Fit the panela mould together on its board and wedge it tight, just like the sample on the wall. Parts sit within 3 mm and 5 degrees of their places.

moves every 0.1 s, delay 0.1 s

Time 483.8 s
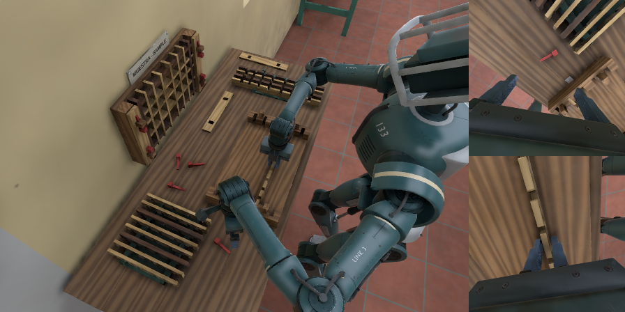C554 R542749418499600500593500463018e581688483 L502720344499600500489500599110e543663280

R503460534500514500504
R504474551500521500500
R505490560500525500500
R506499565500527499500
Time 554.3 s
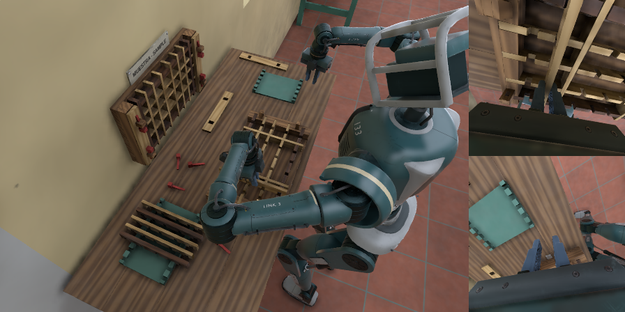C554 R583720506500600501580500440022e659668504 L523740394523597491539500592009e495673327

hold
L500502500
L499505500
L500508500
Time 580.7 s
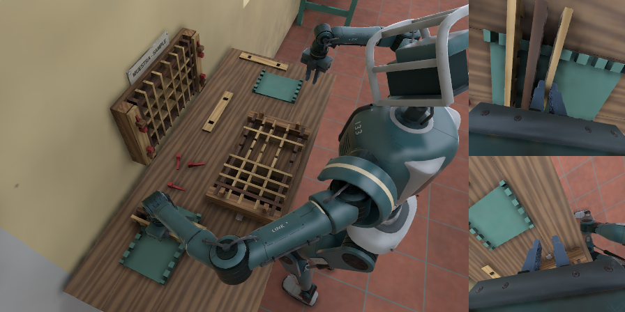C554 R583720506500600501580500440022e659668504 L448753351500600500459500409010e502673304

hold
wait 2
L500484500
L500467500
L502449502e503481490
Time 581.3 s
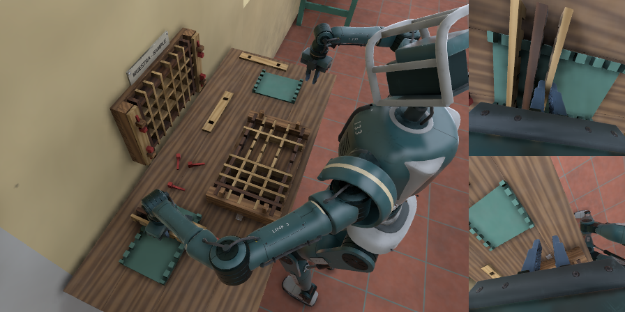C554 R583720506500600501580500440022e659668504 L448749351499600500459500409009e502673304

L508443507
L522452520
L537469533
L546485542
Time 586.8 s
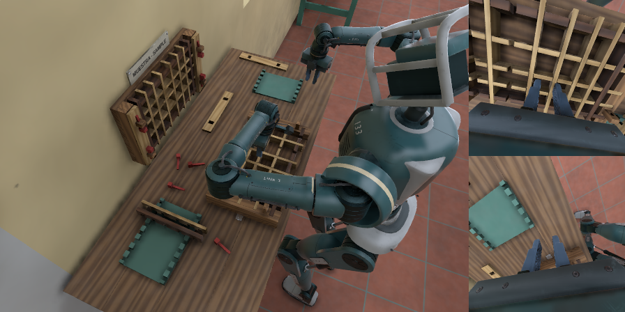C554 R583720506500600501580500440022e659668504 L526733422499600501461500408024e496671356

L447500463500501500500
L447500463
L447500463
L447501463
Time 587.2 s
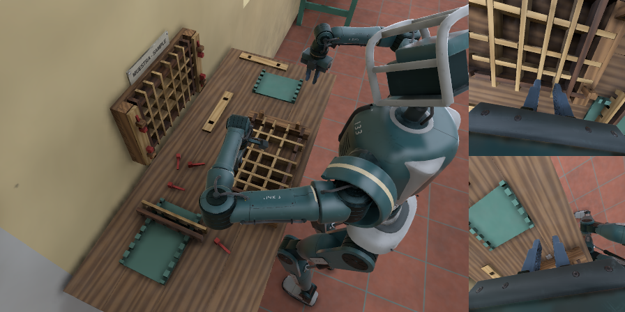C554 R583720506500600501580500440022e659668504 L504733406500600501460501408024e494669334

L447500463
L447500463499501500500
L447500463
L447501463e506496479
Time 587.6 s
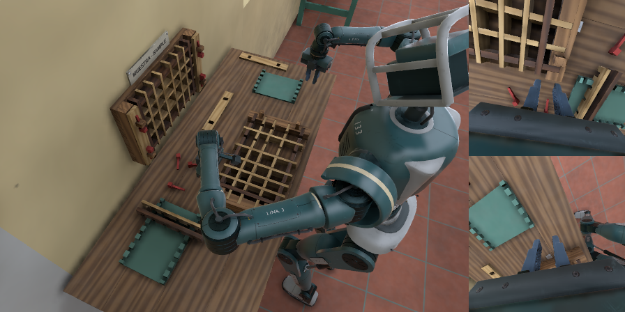C554 R583720506500600501580500440022e659668504 L482733391500600500460500408024e496668319

L447500463e505496484
L447500463500501501500e503498490
L447501463e502499494
L448504464
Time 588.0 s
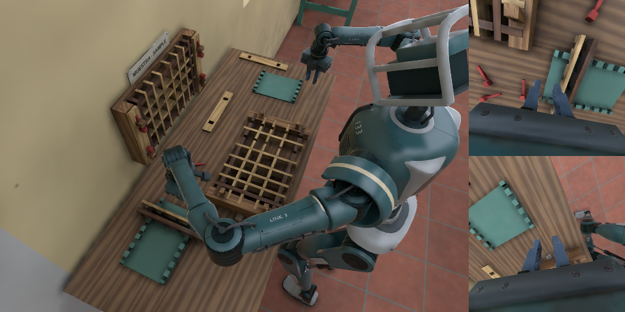C554 R583721506500600501580500440022e659667504 L459733376500600500459500409024e498667312

L453509467
L466518476
L480523487
L493517496
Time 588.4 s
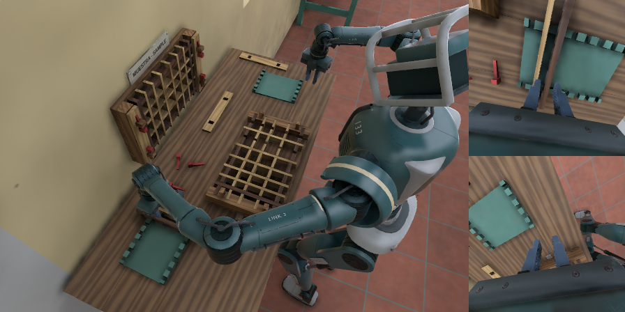C554 R583720506500600501580500440022e659668504 L442738364500600500459500409024e498669314

L498507499
hold
hold
L512504496
L523509491
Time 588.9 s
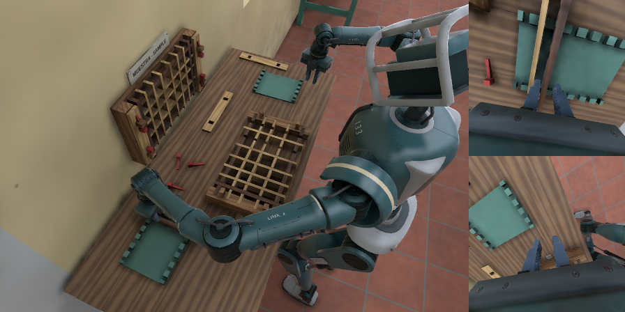C554 R583720506500600501580500440022e659668504 L441741363500600500459500409024e497670315

L526515488
L521519490
L512522494
L505522498
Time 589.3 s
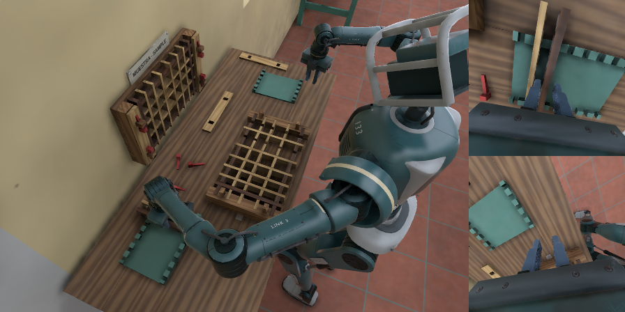C554 R583720506500600501580500440022e659668504 L450747359499600500459500409024e501671307

L501515500
hold
hold
L500499500500500500476
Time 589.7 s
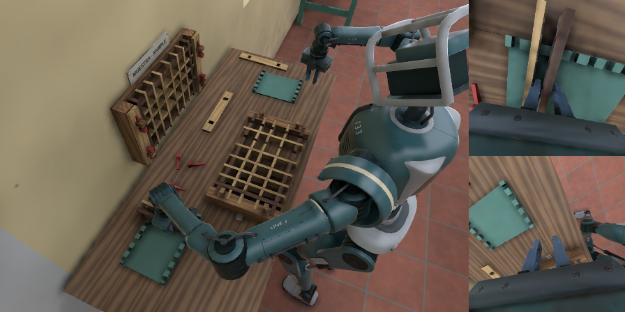C554 R583720506500600501580500440022e659668504 L451753359500600500459500409024e501673307

hold
hold
hold
hold
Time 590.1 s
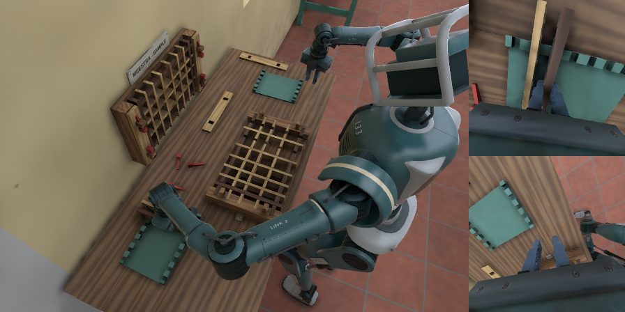C554 R583720506500600501580500440022e659668504 L451753359500600500459500409014e501673307

hold
L500485500
L500468501
L501450503
L506444507
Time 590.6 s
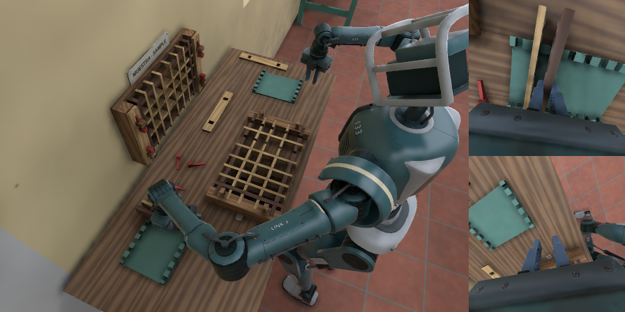C554 R583720506500600501580500440022e659668504 L451747359499600500459500409013e501671305

L519452519e500484497
L532468533e498488503
L542484543
L544495547
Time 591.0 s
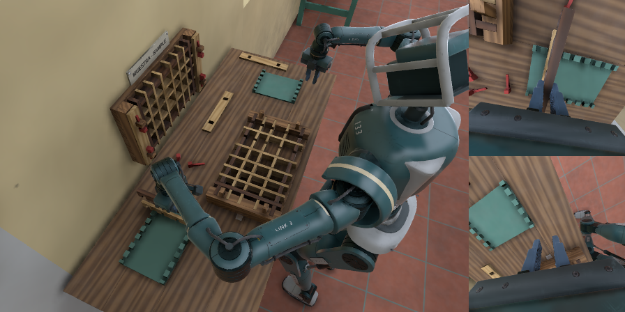C554 R583720506500600501580500440022e659668504 L459728366499600500459500409013e501665304

L546500548
L546500548
L546500548e490501531
L545500547501499499500e490499537
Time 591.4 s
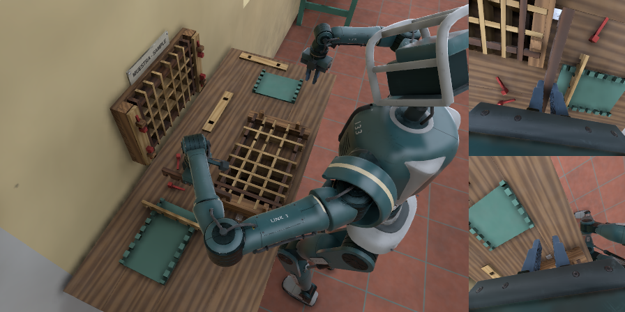C554 R583720506500600501580500440022e659668504 L478726385499600500459499409013e498666313

L545500547
L546500548
L546499548500500500500
L546500548
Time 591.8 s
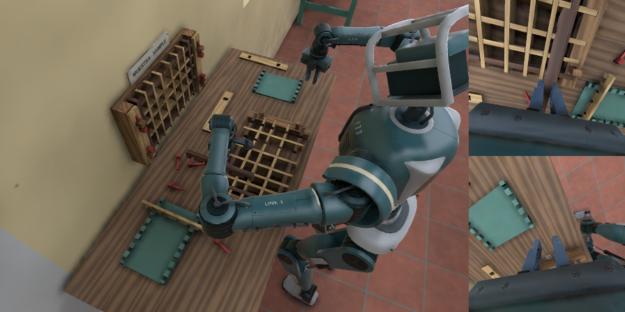C554 R583720506500600501580500440022e659668504 L496726405500600500460500408013e494666330

L545500547
L546500547
L545499547501499500500e512498557
L545499548
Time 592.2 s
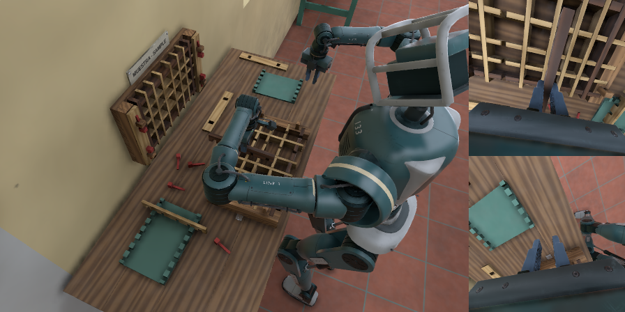C554 R583720506500600501580500440022e659668504 L516726425500600500460500408013e495667352

L545499548
L545500547
L546501547
L543503545500499500500
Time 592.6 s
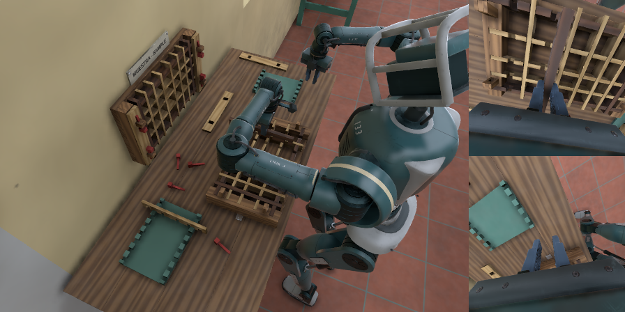C554 R583720506500600501580500440022e659668504 L535726445500600500461500408013e504667376

L535512537
L524522525
L512529513
L504530505
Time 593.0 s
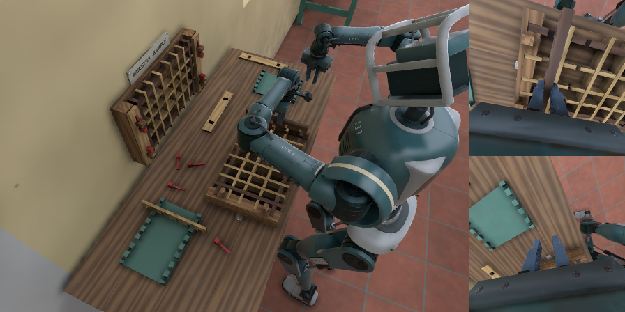C554 R583720506500600501580500440022e659668504 L550731460500600500462500408013e517670393

L500519501
L499507500
L499500500
hold
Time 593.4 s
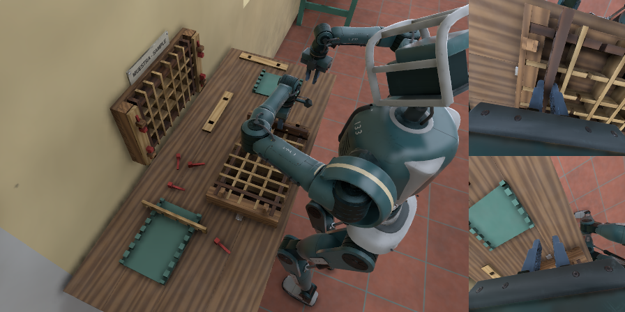C554 R583720506500600501580500440022e659668504 L551739461500600500462500408013e519675394

hold
L500502500
L500505500
L500508500
L500509500
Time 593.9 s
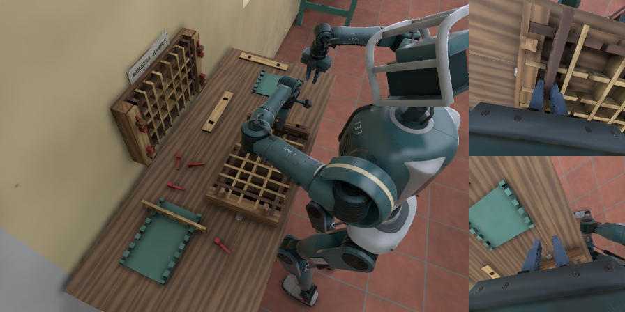C554 R583720506500600501580500440022e659668504 L551741461500600500462500408013e519675394

L500509500
L500509500
L500508500
L500507501
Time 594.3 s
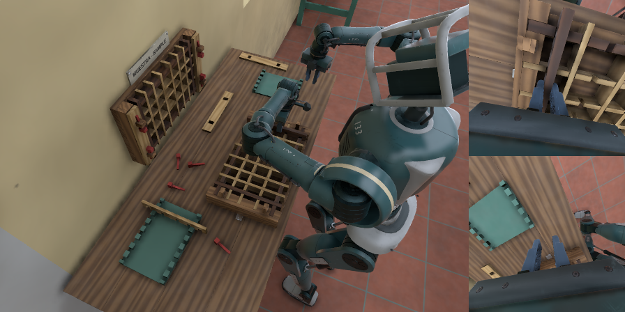C554 R583720506500600501580500440022e659668504 L551744461500600500462500408013e520677394

L500505500
L500504499
L500506499
L500507500
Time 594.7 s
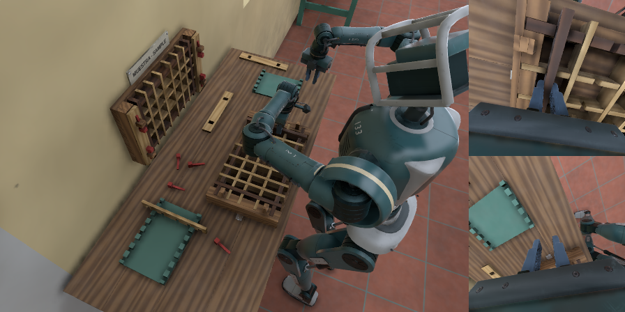C554 R583720506500600501580500440022e659668504 L551747461499600500461500408013e520678394

L500508500
L500508500
L500505500
hold
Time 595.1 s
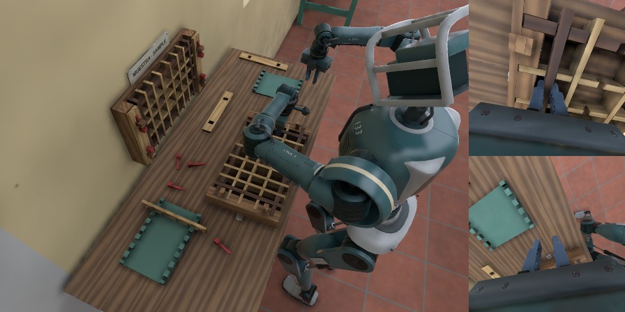C554 R583720506500600501580500440022e659668504 L551750461500600500462500408013e521680394

hold
L500501500500500500510
L500501500500500500507
L500502500
hold
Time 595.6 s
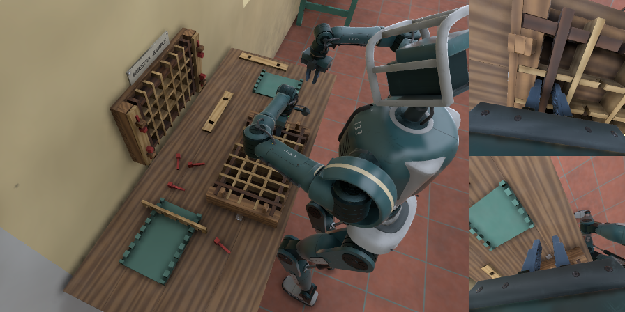C554 R583720506500600501580500440022e659668504 L551750461500600500462500408020e521680394

hold
hold
L500483500
L497466498
L484457488
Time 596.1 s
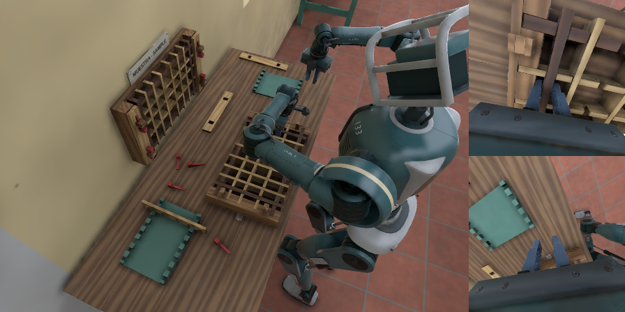C554 R583720506500600501580500440022e659668504 L551748461500600500462500408020e520679394

L470462476500500500503
L456475466
L449491460
L445499457
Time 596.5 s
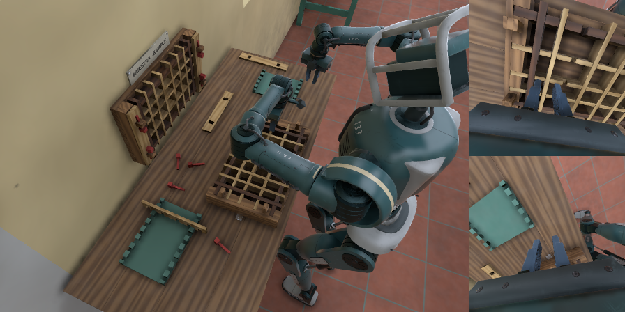C554 R583720506500600501580500440022e659668504 L540733453499600501461501408023e510671384

L445501456500501500500
L445501457
L446500458499501500500
L445500457
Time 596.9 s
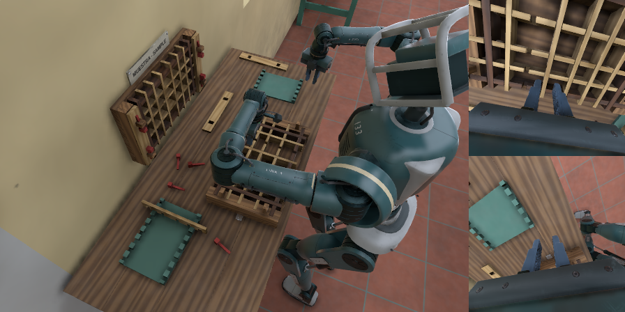C554 R583720506500600501580500440022e659668504 L517733435499600501461501408023e498670362

L445500457
L446500457
L445500457
L445501457e500496463
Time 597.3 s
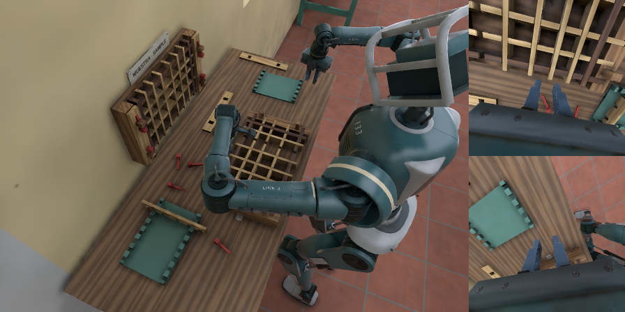C554 R583720506500600501580500440022e659668504 L494733417500600501460500408023e494669342

L444501457e501494469
L445500457500501500500
L446500458
L446500457
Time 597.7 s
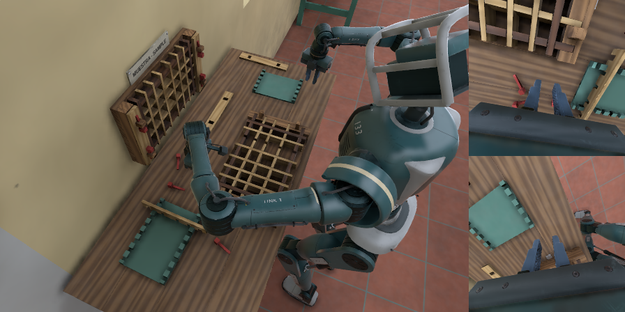C554 R583721506500600501580500440022e659668504 L471733400500600501460501409023e494667328

L446501458
L446503458
L450508461500501501500
L463518471
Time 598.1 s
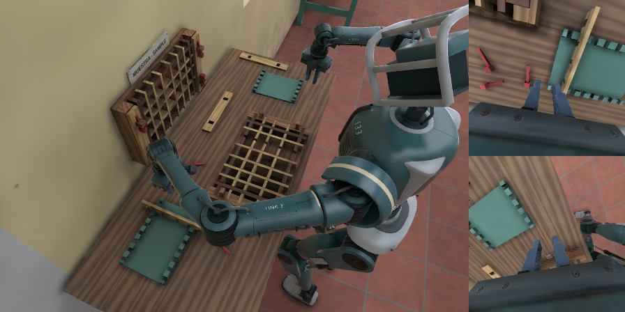C554 R583720506500600501580500440022e659668504 L449733382500600501459501409023e495668323

L478524484
L491518494499500501500
L497507499
hold
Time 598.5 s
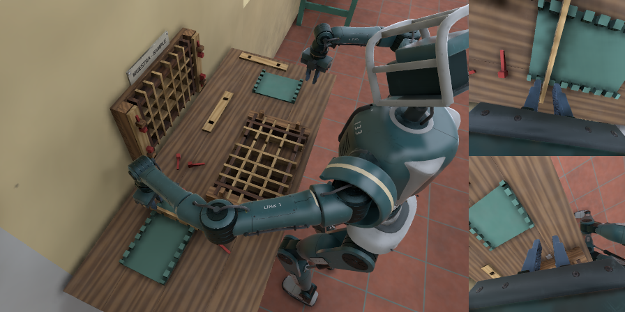C554 R583720506500600501580500440022e659668504 L438741373500600501459501409023e495672326

hold
hold
L512504496
L522509491
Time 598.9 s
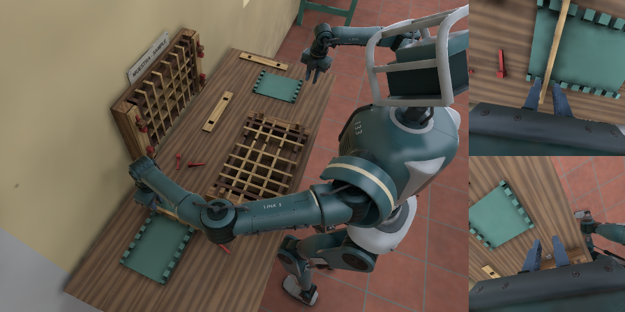C554 R583720506500600501580500440022e659668504 L438741373499600500459500409023e495672326

L526515487
L522518490
L513522494
L505523498
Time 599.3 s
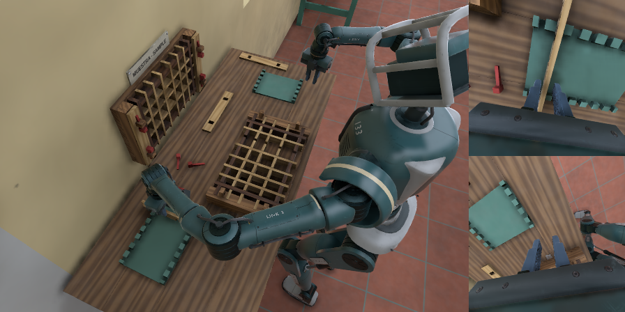C554 R583720506500600501580500440022e659668504 L447746369499600500459500409023e497673316

L501516500
hold
hold
L500499500500500500477
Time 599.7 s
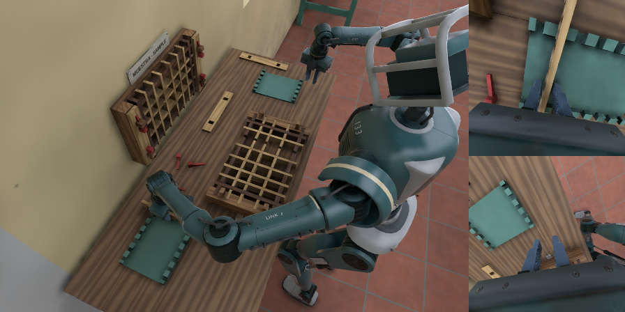C554 R583720506500600501580500440022e659668504 L448753369499600500459500409023e497675317

hold
hold
L500500500
hold
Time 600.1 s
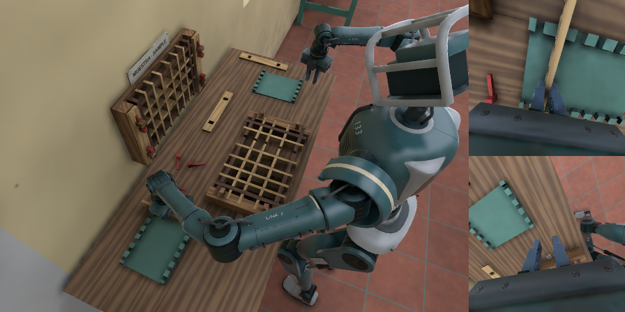C554 R583720506500600501580500440022e659668504 L448753369499600500459500409010e497675317

hold
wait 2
L500485500
L500467500
L502449502500503500500e500478491
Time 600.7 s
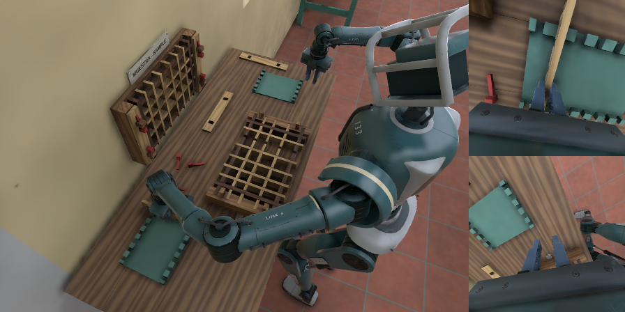C554 R583720506500600501580500440022e659668504 L448751369499600500459500409009e497674316

L508443505500507500500
L520452516500519499500
L533468526500531499500
L541486532500538500500
